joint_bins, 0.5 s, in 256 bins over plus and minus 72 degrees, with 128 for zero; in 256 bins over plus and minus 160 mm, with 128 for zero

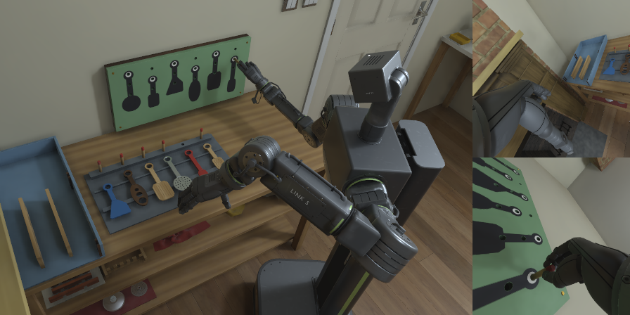R joints -5 28 53 74 -14 33 -6, 381 -726 255, 52 -86 4, 53 36 77, 3, tips 13 32 104, 20 48 105, 5 48 105, -9 35 47, -18 35 43. L joints 158 53 -131 96 107 -74 35, 504 292 547, 0 0 -100, -100 0 0, 81, tips 13 10 103, 18 -89 104, 3 -90 105, -11 -90 102, -24 -88 86. Torso joints 772. Base. Camera 511 854 1276, -7 -70 -71, -99 0 10

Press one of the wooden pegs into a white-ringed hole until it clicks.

128 128 128 128 128 128 128 0 128 129 128 128 126 128 128 126 127 128 128 128 128 128 128 128 128 128 128 128 128 128 255 128 128 128 128 128 128 128 128 128 128 128 128 128 128 128 128 128 128 128
